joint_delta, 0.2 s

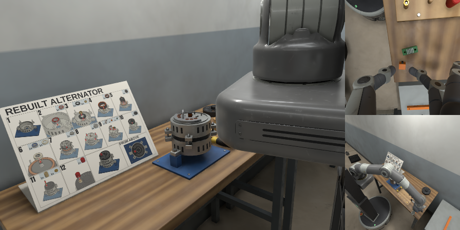R joints 81 68 -7 63 -7 58 -82, 130 -691 42, 0 0 -100, 93 -38 0, 34, tips 0 -30 176, 30 123 158, 0 27 178, -30 122 159. Torso joints 858. Base. Camera 21 530 433, 47 -82 -31, -88 -48 -7

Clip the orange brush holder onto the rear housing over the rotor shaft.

R500513501496504490507501t500500499i500502498m500500500r500504496 B500500500
